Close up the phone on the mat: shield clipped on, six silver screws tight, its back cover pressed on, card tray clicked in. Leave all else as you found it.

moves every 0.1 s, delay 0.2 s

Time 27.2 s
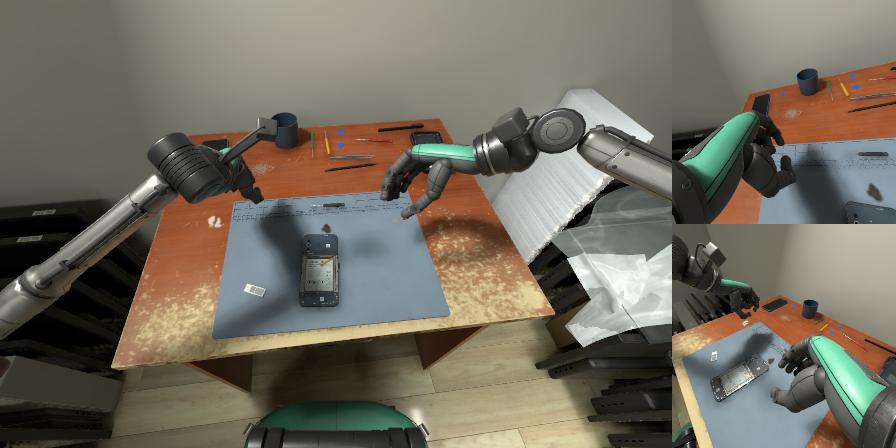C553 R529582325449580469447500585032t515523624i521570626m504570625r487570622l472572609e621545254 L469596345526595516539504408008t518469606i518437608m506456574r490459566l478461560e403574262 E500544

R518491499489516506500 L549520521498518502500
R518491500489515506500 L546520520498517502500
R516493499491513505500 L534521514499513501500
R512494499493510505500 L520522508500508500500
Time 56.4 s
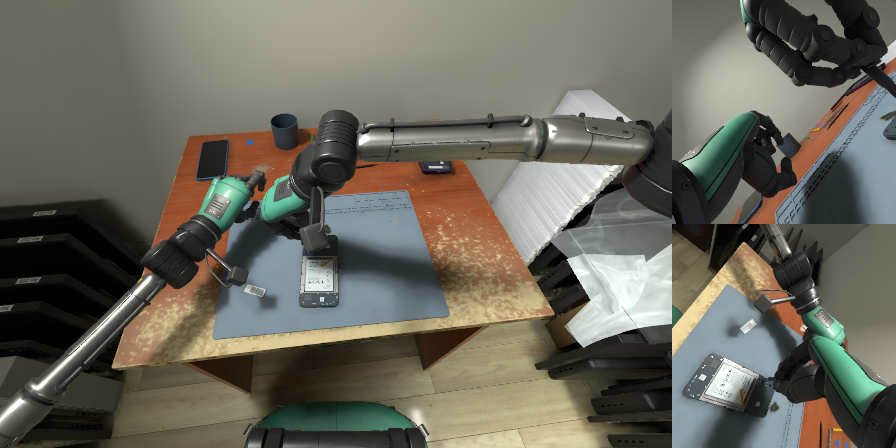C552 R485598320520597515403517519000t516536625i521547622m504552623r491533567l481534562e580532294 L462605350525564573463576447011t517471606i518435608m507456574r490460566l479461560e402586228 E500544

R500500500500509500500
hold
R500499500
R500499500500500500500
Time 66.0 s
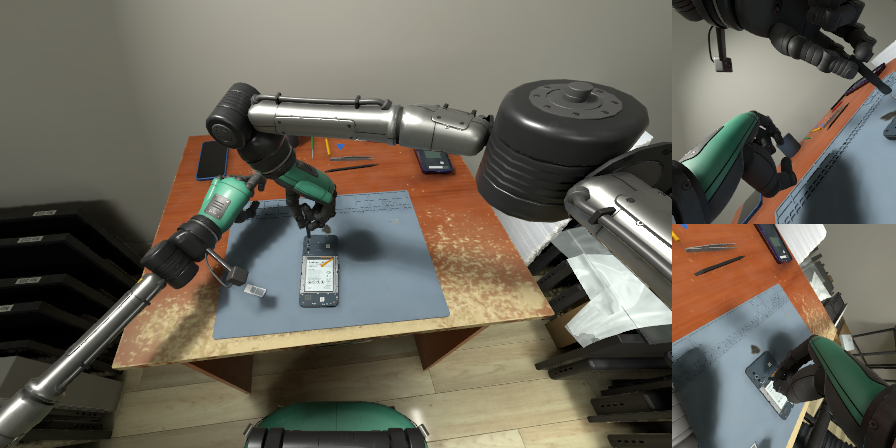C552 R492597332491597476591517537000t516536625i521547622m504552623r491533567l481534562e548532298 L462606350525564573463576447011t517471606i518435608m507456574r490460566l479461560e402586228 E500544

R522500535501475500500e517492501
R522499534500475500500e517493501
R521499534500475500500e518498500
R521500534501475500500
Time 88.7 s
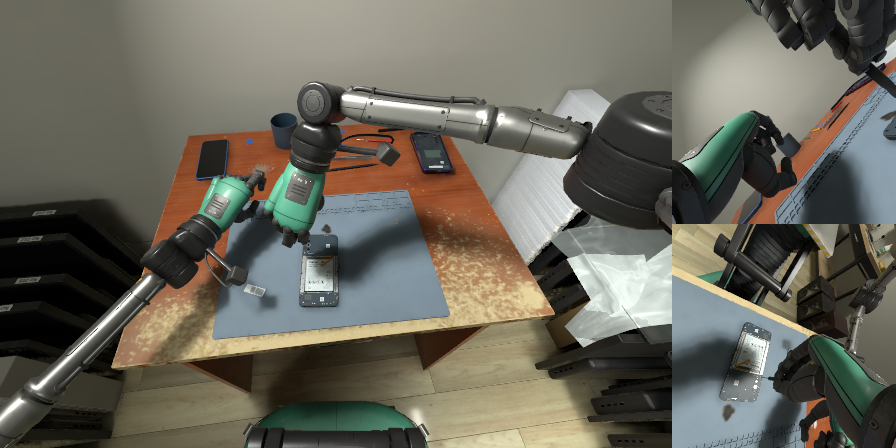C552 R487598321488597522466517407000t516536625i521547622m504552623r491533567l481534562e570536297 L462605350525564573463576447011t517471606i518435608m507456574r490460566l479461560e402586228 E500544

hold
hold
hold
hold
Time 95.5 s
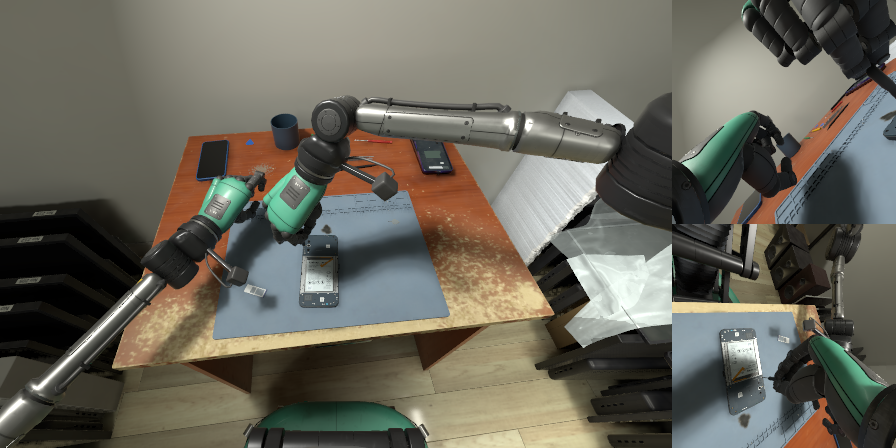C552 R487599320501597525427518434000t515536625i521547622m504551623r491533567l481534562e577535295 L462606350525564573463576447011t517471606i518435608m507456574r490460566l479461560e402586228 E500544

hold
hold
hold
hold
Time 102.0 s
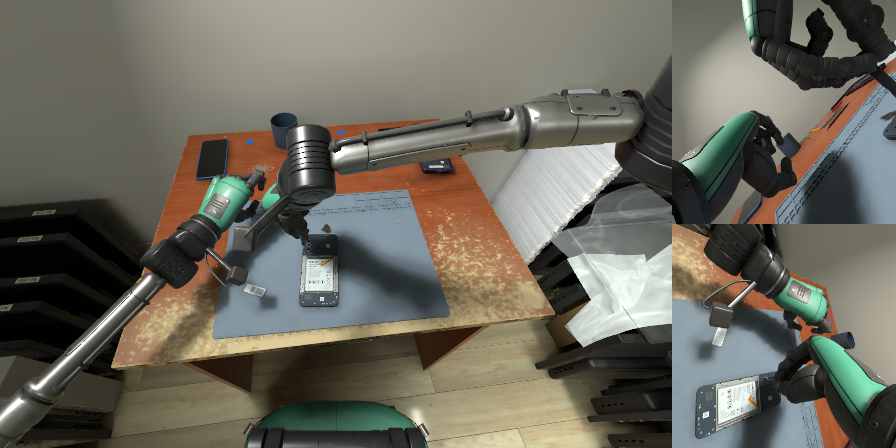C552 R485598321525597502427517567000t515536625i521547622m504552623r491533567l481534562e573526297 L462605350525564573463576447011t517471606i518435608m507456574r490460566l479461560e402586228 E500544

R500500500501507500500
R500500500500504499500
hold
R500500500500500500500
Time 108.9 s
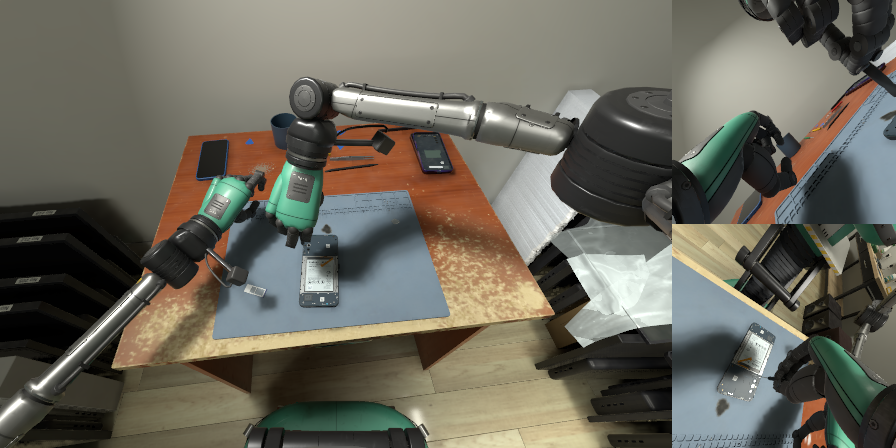C552 R487597321485597520483517403000t515536625i521547622m504552623r491533567l481534562e567536297 L462605350525564573463576447011t517471606i518435608m507456574r490460566l479461560e402586228 E500544

R500500499500511500500
R500500499500509500500
R500500500500506500500
R500500500e502497500
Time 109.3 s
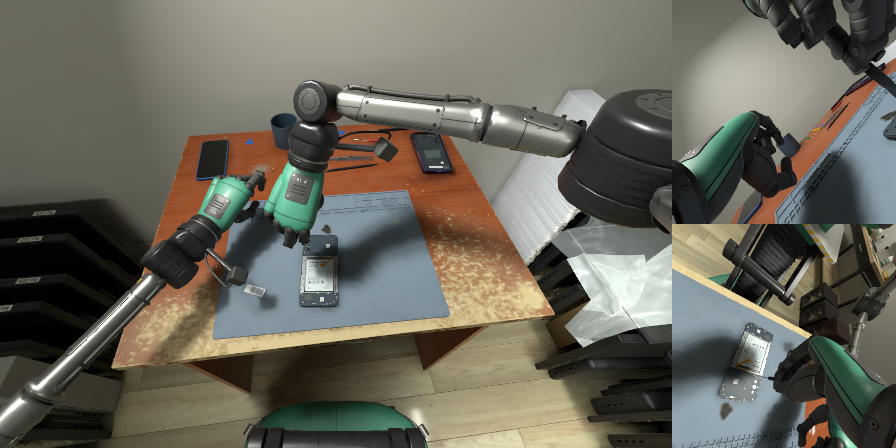C552 R487597321488597522470518406000t515536625i521547622m504552623r491533567l481534562e569536297 L462605350525564573463576447011t517471606i518435608m507456574r490460566l479461560e402586228 E500544

hold
hold
hold
R500501500500502500500
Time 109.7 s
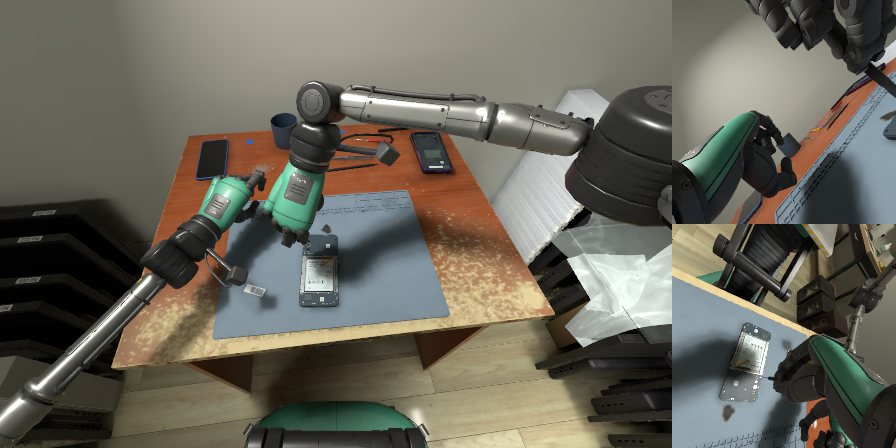C552 R487598321489597522466517408000t515536625i521547622m504552623r491533567l481534562e570535297 L462605350525564573463576447011t517471606i518435608m507456574r490460566l479461560e402586228 E500544

R499501500500504500500
R499501500500505500500
R499501499500506500500
R500501499500507500500
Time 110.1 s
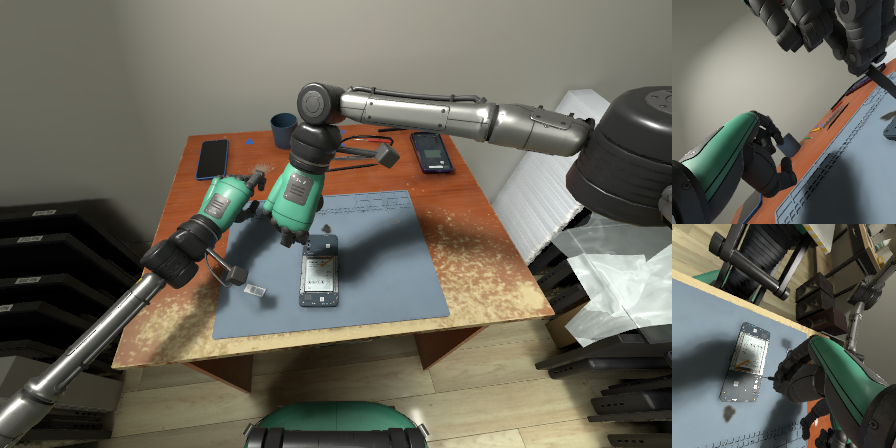C552 R487598321490597523462517409000t515536625i521547622m504552623r491533567l481534562e570535297 L462605350525564573463576447011t517471606i518435608m507456574r490460566l479461560e402586228 E500544

R500501500500508500500
R500500500500509500500
R500500500500510500500
R499500500500510500500
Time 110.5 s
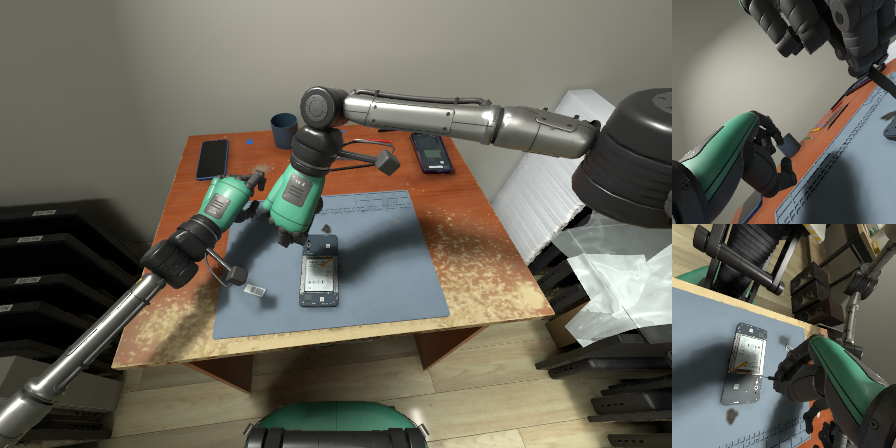C552 R487598321493597524452517414000t515536625i521547622m504552623r491533567l481534562e572536296 L462605350525564573463576447011t517471606i518435608m507456574r490460566l479461560e402586228 E500544

R499500500500511500500
R499499499500511501500
R500499500501511501500e507495499
R500499500501511500500
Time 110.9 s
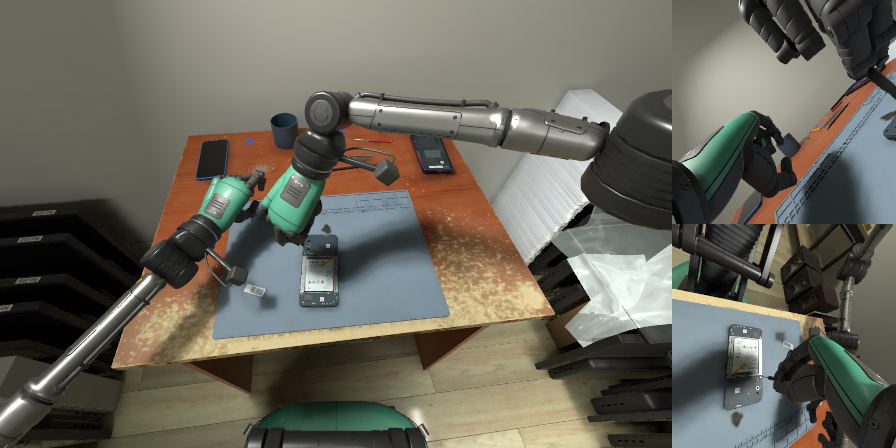C552 R487598320496597525440517422000t515536625i521547622m504552623r491533567l481534562e575535296 L462605350525564573463576447011t517471606i518435608m507456574r490460566l479461560e402586228 E500544

R500500500500511500500
R499500499499511500500
R499500500500511500500
R499499500500511500500
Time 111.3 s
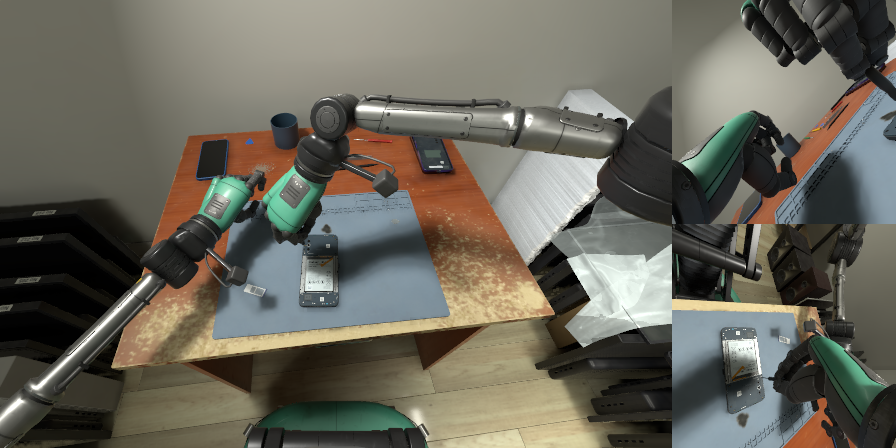C552 R487598320500597525429517432000t515536625i521547622m504552623r491533567l481534562e577534295 L462605350525564573463576447011t517471606i518435608m507456574r490460566l479461560e402586228 E500544

R499499499500511500500
R500499499500511500500
R500500500500511500500
R500500501500511500500
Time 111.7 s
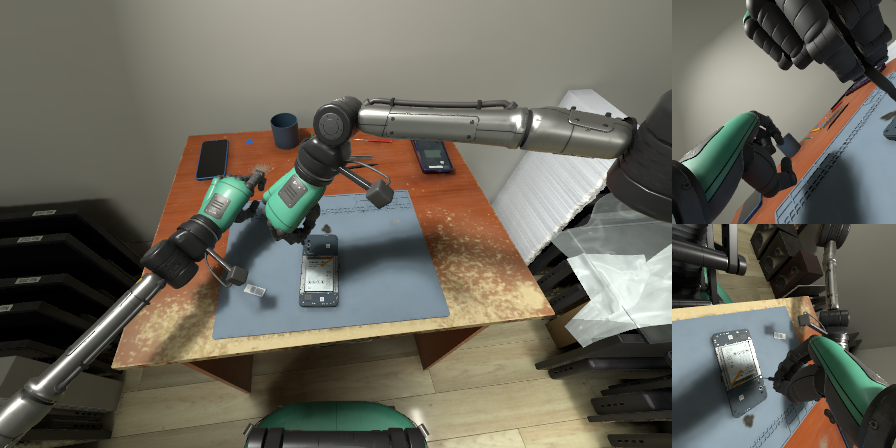C552 R486598320504597525419517444000t515536625i521547622m504552623r491533567l481534562e578533295 L462605350525564573463576447011t517471606i518435608m507456574r490460566l479461560e402586228 E500544

R499500500500511500500e502493500
R499499500500511500500
R499499499500511500500
R499500499500509500500
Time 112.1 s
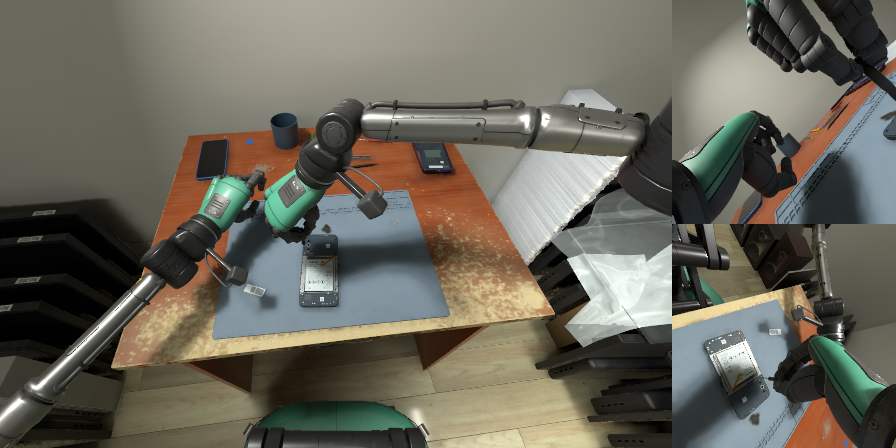C552 R486598320508597524410517459000t515536625i521547622m504552623r491533567l481534562e579531295 L462605350525564573463576447011t517471606i518435608m507456574r490460566l479461560e402586228 E500544

R500500500500506500500
R500500500500503500500
R500499500
hold
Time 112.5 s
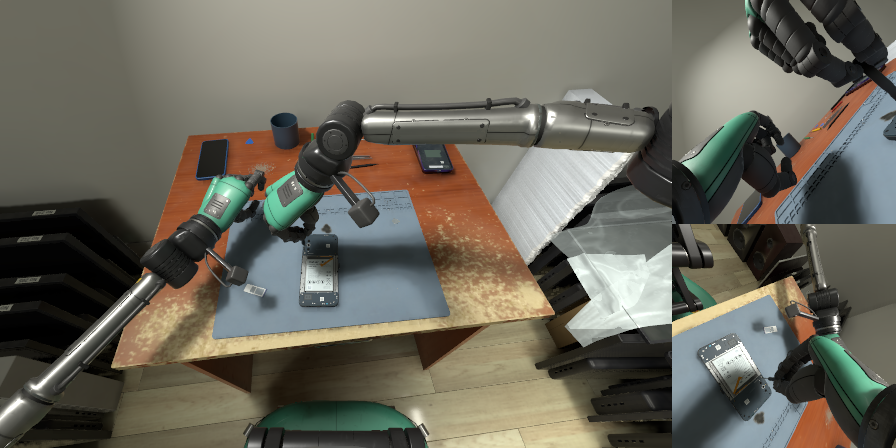C552 R486598320510597523408517466000t515536625i521547622m504552623r491533567l481534562e580530295 L462605350525564573463576447011t517471606i518435608m507456574r490460566l479461560e402586228 E500544

hold
hold
hold
hold
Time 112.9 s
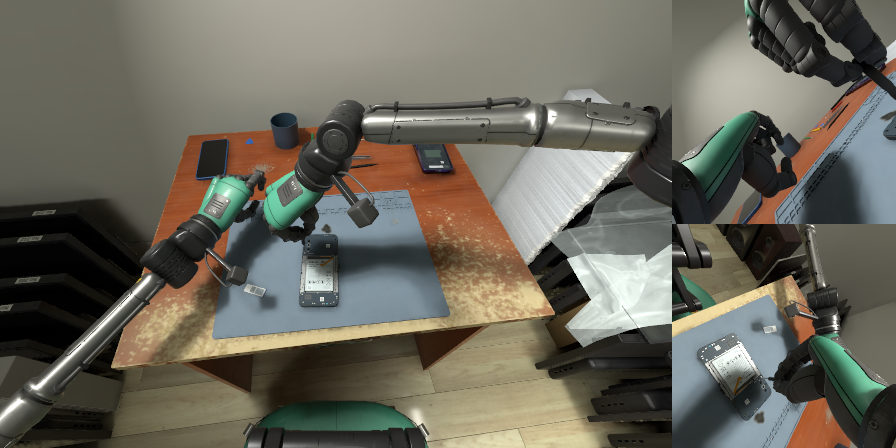C552 R486598320510597523408518466000t515536625i521547622m504552623r491533567l481534562e580530295 L462605350525564573463576447011t517471606i518435608m507456574r490460566l479461560e402586228 E500544

hold
hold
hold
hold
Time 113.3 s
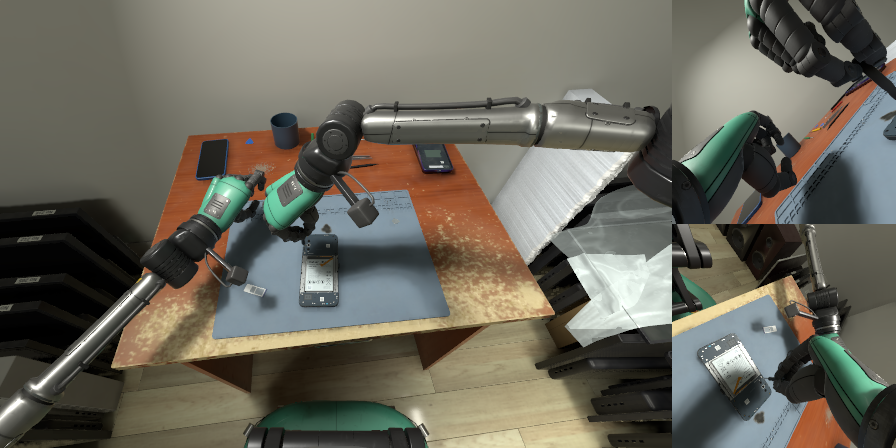C552 R486598320510597523408518466000t515536625i521547622m504552623r491533567l481534562e580530295 L462605350525564573463576447011t517471606i518435608m507456574r490460566l479461560e402586228 E500544

hold
hold
hold
hold
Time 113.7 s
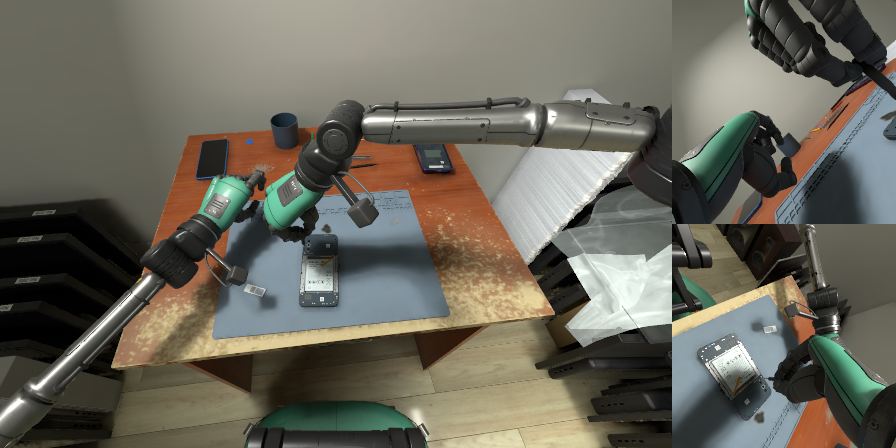C552 R486598320510597523408518466000t515536625i521547622m504552623r491533567l481534562e580530295 L462605350525564573463576447011t517471606i518435608m507456574r490460566l479461560e402586228 E500544

hold
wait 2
R500499499500501500500
R500498499
R500498500501502500500
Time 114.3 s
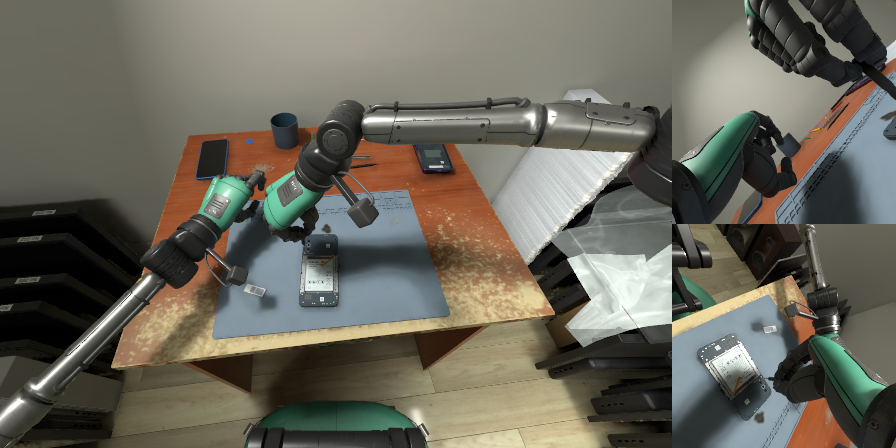C552 R486598320510597523408518466000t515536625i521547622m504552623r491533567l481534562e580530295 L462605350525564573463576447011t517471606i518435608m507456574r490460566l479461560e402586228 E500544

R500498500501502500500
R500499500500502500500
R500499500
hold
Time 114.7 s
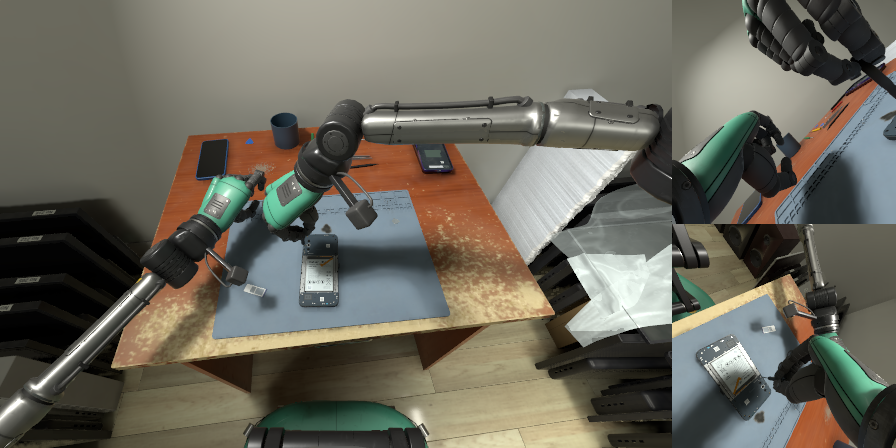C552 R486598320510597523407518469000t515536625i521547622m504552623r491533567l481534562e580529295 L462605350525564573463576447011t517471606i518435608m507456574r490460566l479461560e402586228 E500544

hold
R500500500500502500500
R500501500500504500500
R500501500500505500500
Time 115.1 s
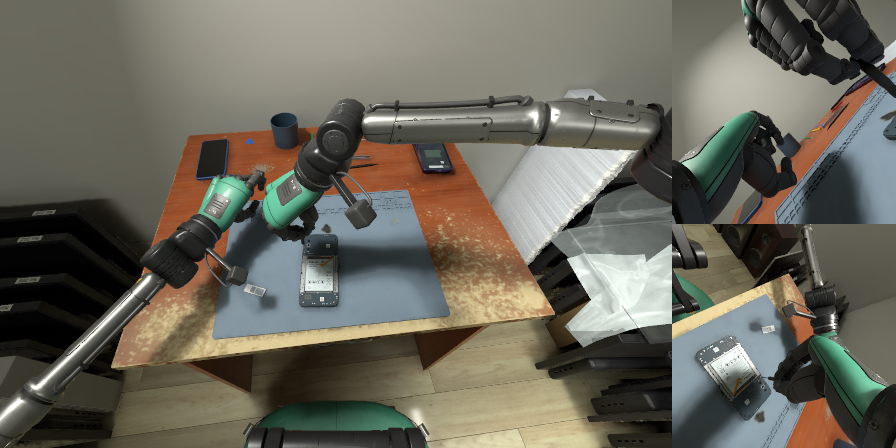C552 R486598320511597523406518471000t515536625i521547622m504552623r491533567l481534562e580529295 L462605350525564573463576447011t517471606i518435608m507456574r490460566l479461560e402586228 E500544

R500501500500506500500
R499501500500507500500
R499501499500508500500
R499500499500509500500
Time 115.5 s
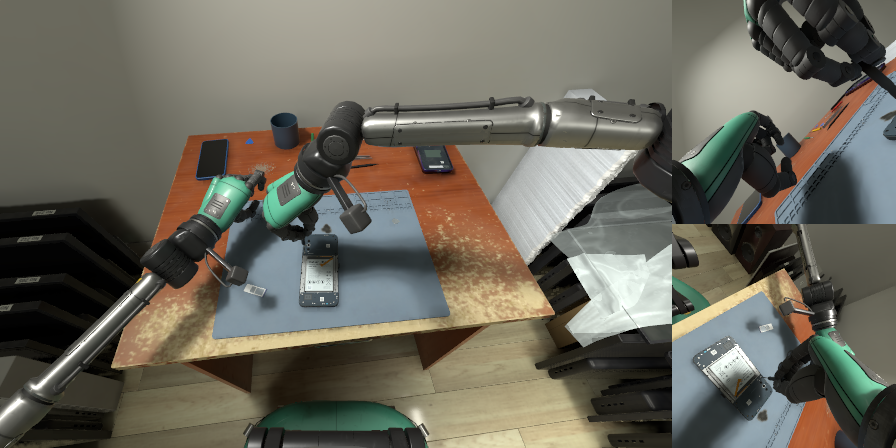C552 R486598320513597522404518478000t515536625i521547622m504552623r491533567l481534562e580528295 L462605350525564573463576447011t517471606i518435608m507456574r490460566l479461560e402586228 E500544

R500500499500510500500e500494500
R500501500500511500500
R499501500500511500500
R499500500500512500500
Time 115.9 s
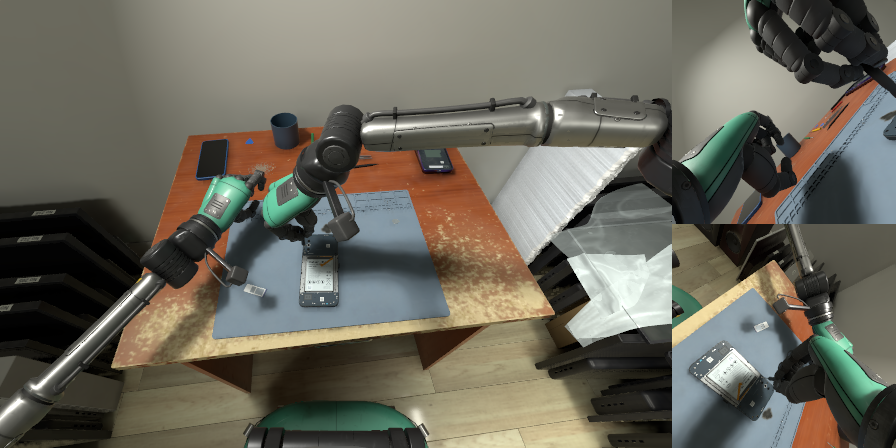C552 R486598320516597520402518491000t515536625i521547622m504552623r491533567l481534562e580527295 L462605350525564573463576447011t517471606i518435608m507456574r490460566l479461560e402586228 E500544

R499500500500512500500
R499500501500512500500
R499500501501512500500
R500500501501512500500
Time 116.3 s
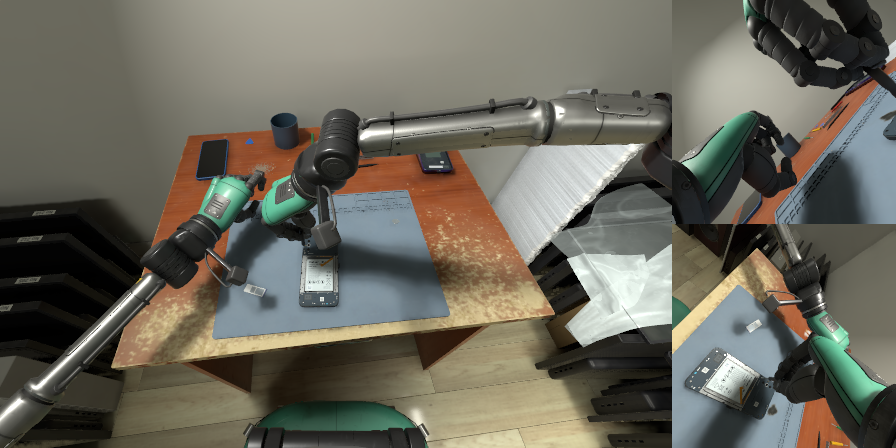C552 R486598320519597516402518510000t515536625i521547622m504551623r491533567l481534562e580526295 L462605350525564573463576447011t517471606i518435608m507456574r490460566l479461560e402586228 E500544

R500500500500512500500
R499500500500512500500e496496501
R499500501500512500500
R499500501500512500500
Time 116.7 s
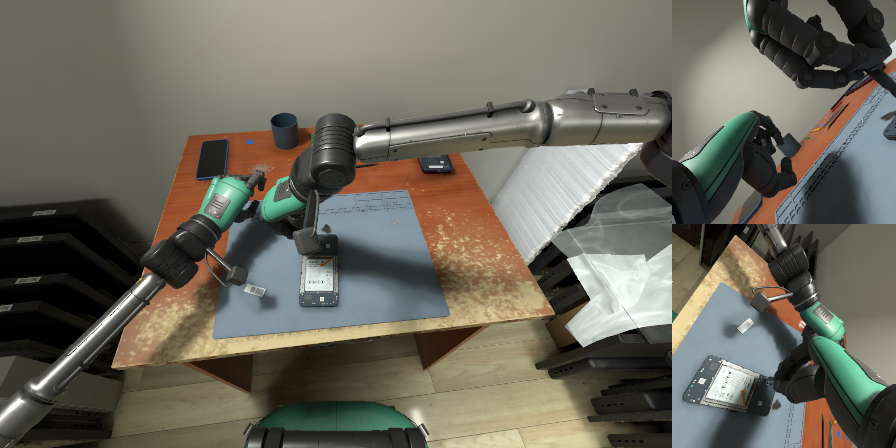C552 R486598320521597514405517524000t515536625i521547622m504551623r491533567l481534562e579525295 L462605350525564573463576447011t517471606i518435608m507456574r490460566l479461560e402586228 E500544

R500501501500512500500
R500500500500512500500
R500500501500512500500
R499500501500512500500
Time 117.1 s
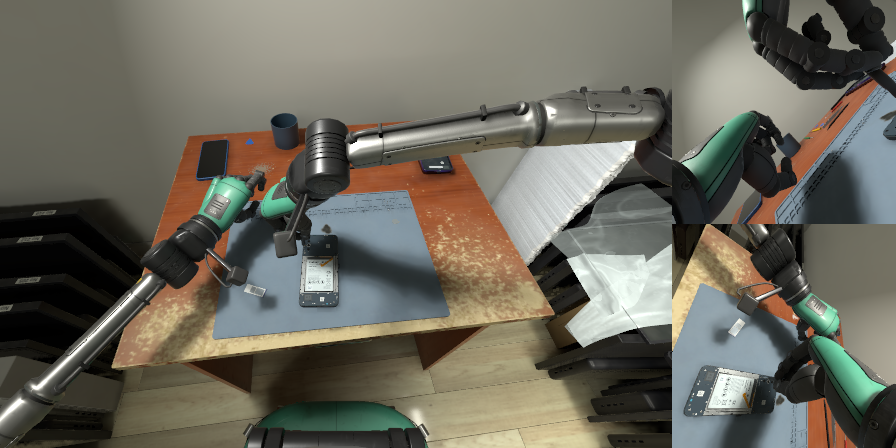C552 R485598321523597510410517540000t515536625i521547622m504551623r491533567l481534562e577525296 L462605350525564573463576447011t517471606i518435608m507456574r490460566l479461560e402586228 E500544

R499500501500512500500
R500500501500510500500
R500500500500507500500
R500500500500504500500
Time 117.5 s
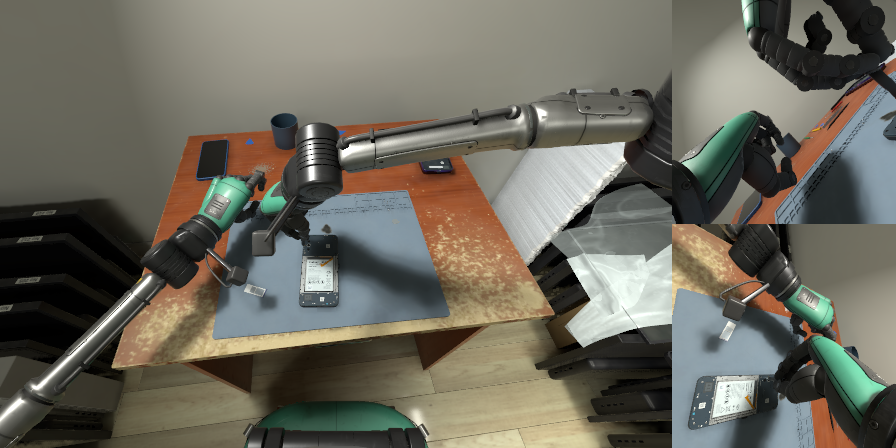C552 R485598321524597506418517554000t515536625i521547622m504551623r491533567l481534562e575525296 L462605350525564573463576447011t517471606i518435608m507456574r490460566l479461560e402586228 E500544

hold
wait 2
R500499500
R500498500500501500500
R500497500
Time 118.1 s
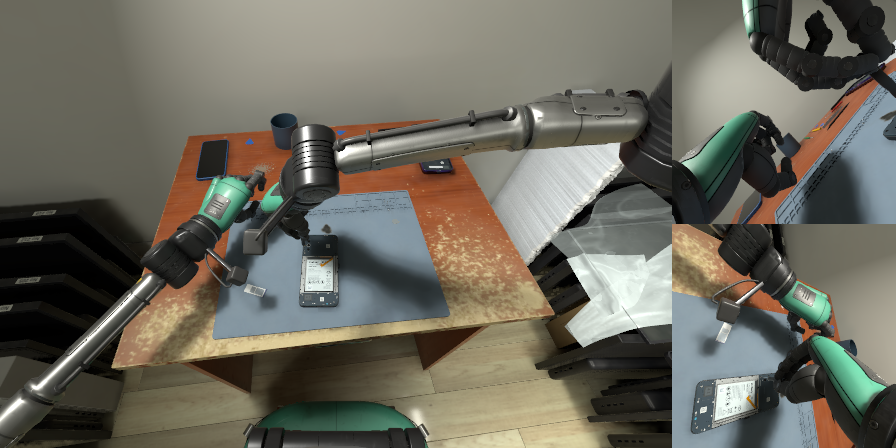C552 R485598321525597505420517557000t515536625i521547622m504551623r491533567l481534562e575525296 L462605350525564573463576447011t517471606i518435608m507456574r490460566l479461560e402586228 E500544

R500497500500502500500
hold
hold
hold
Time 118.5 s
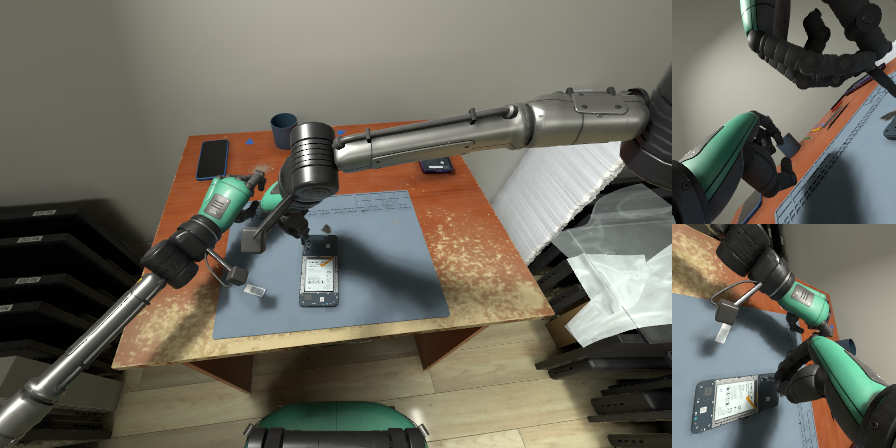C552 R485598321525597505421518559000t515536625i521547622m504552623r491533567l481534562e575525296 L462605350525564573463576447011t517471606i518435608m507456574r490460566l479461560e402586228 E500544

R501501500
R501502500
R501502500e500497500
hold
R500500500
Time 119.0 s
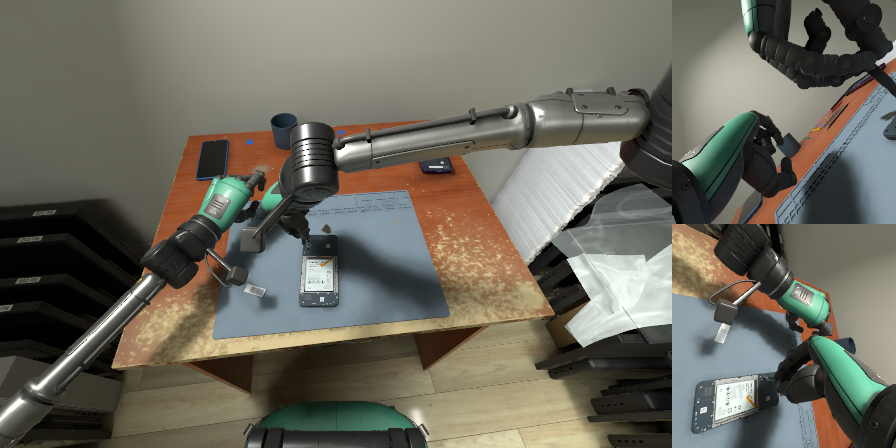C552 R486598321525597505421518559000t515536625i521547622m504552623r491533567l481534562e575525296 L462605350525564573463576447011t517471606i518435608m507456574r490460566l479461560e402586228 E500544

R500501500
hold
R500501500
hold
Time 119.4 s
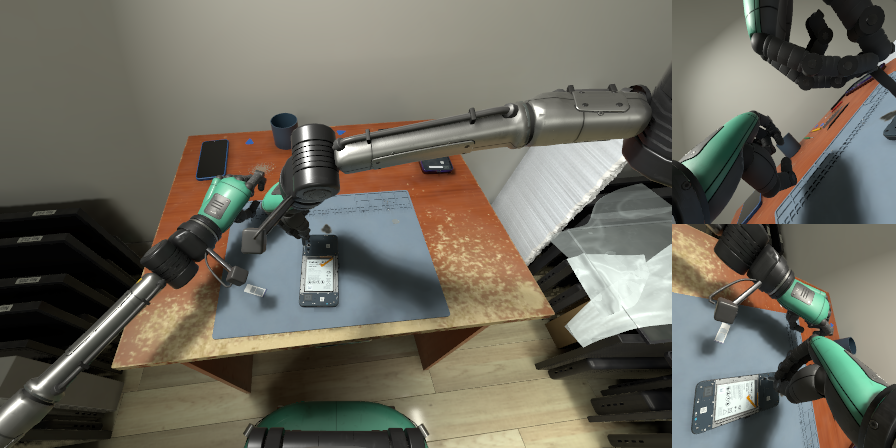C552 R486598321525597505421518559000t515536625i521547622m504552623r491533567l481534562e575524296 L462605350525564573463576447011t517471606i518435608m507456574r490460566l479461560e402586228 E500544

hold
hold
hold
R500501500500505500500
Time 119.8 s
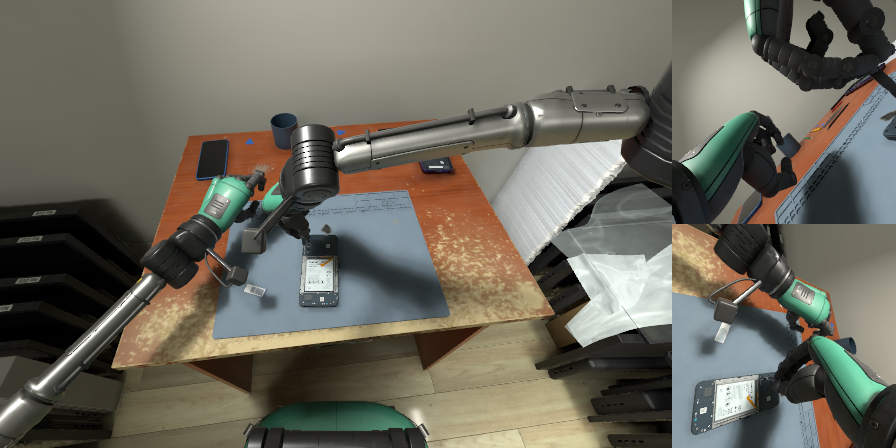C552 R486599321525597505421518559000t515536625i521547622m504551623r491533567l481534562e575524296 L462605350525564573463576447011t517471606i518435608m507456574r490460566l479461560e402586228 E500544

R500500500500509500500
R500500500500511500500
R500500501500512500500
R500500501500512500500
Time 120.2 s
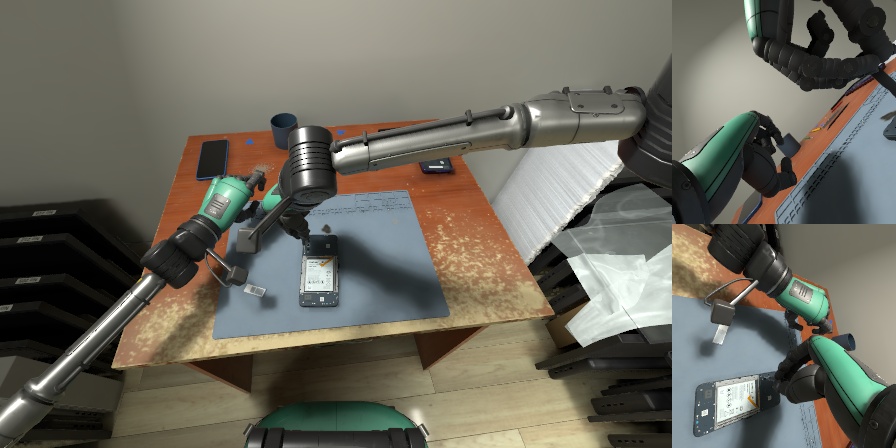C552 R486598321525597503426518564000t515536625i521547622m504551623r491533567l481534562e573525297 L462605350525564573463576447011t517471606i518435608m507456574r490460566l479461560e402586228 E500544

R500500501500511500500
R500500501500511500500
R500500501500512500500
R500500500500512500500
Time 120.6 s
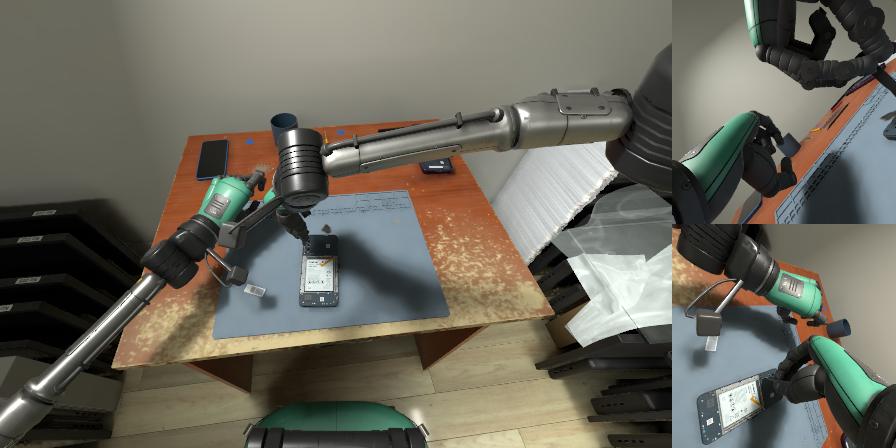C552 R486598321525597499437518576000t515536625i521547622m504551623r491533567l481534562e571525297 L462605350525564573463576447011t517471606i518435608m507456574r490460566l479461560e402586228 E500544

R500500500500511500500
R500500500500511500500
R500501501500511500500e492499501
R500500501500511500500
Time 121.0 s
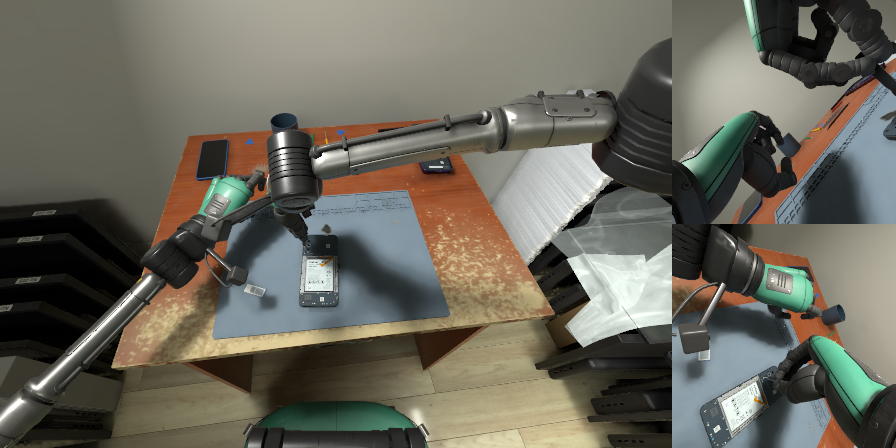C552 R486598321525597494450518585000t515536625i521547622m504551623r491533567l481534562e569526297 L462605350525564573463576447011t517471606i518435608m507456574r490460566l479461560e402586228 E500544

R500500501500511500500
R500501500500511500500
R500500500500512500500
R500500500500512500500
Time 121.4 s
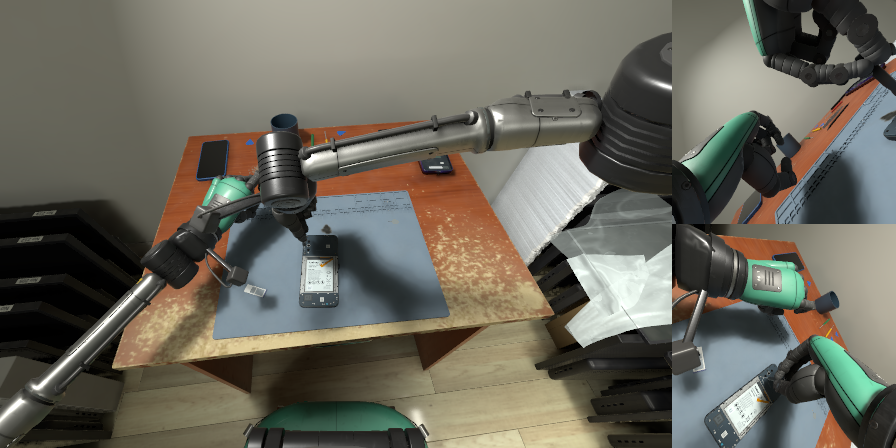C552 R486599322523597491464517592000t515536625i521547622m504551623r491533567l481534562e566526298 L462605350525564573463576447011t517471606i518435608m507456574r490460566l479461560e402586228 E500544

R500500500500511500500
R500500501500509500500
R500500501500507500500
hold
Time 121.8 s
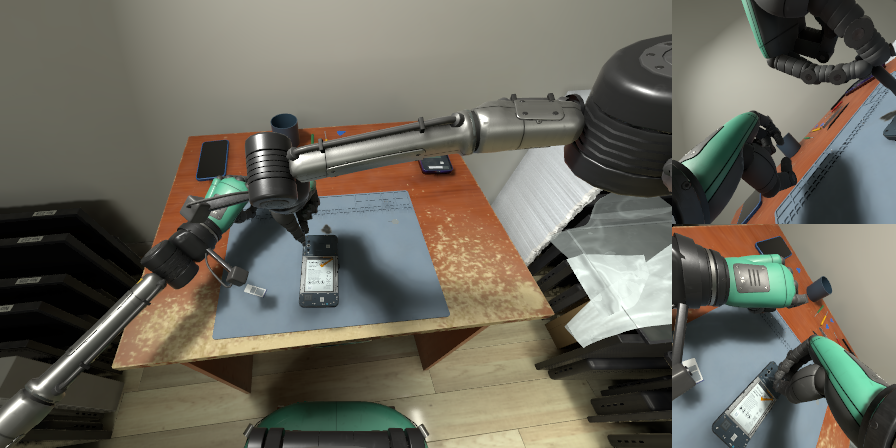C552 R486599322521597487480517596000t515536625i521547622m504551623r491533567l481534562e564527298 L462605350525564573463576447011t517471606i518435608m507456574r490460566l479461560e402586228 E500544

hold
R500500500500504500500
R500500500500509500500
R500500500500512500500
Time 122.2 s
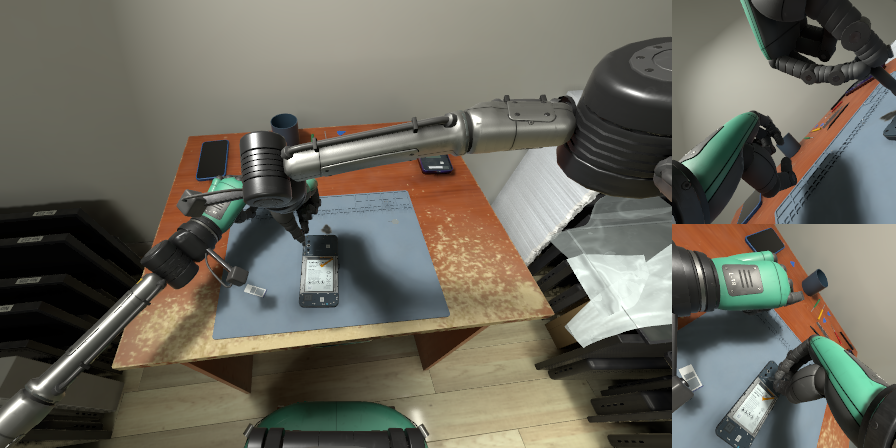C552 R485599322521597486483517597000t515536625i521547622m504551623r491533567l481534562e563528298 L462605350525564573463576447011t517471606i518435608m507456574r490460566l479461560e402586228 E500544

R501501501500512500500e492499501
R501500501500512500500
R501500500500512500500
R500500500500512500500
